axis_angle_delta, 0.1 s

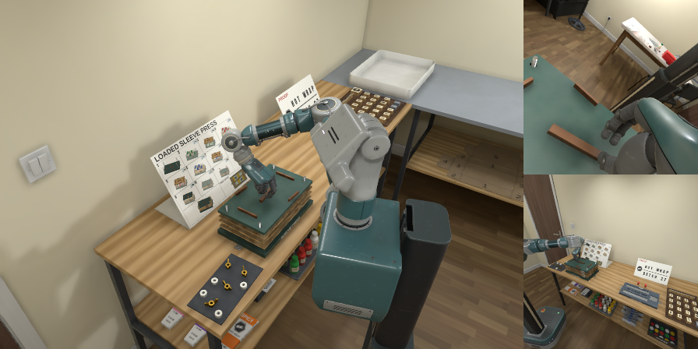R 345 -402 156, -4 0 -100, -96 28 4, 16, tips 15 32 124, 24 63 125, 6 62 125, -10 43 56, -22 41 51. Base. Camera 81 629 1062, 20 -76 -61, -97 -25 0

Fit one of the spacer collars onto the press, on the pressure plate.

position: 0.3 5.6 0.5; rotation: 0.03 -0.07 -1.00 6.0; gripper: 2.6; thumb: 0.0 -0.6 0.0; index: 0.0 0.4 0.0; middle: 0.0 0.5 0.0; ring: 0.0 -0.2 0.7; little: 0.1 -0.2 0.6
base: 0.0 0.0 0.0
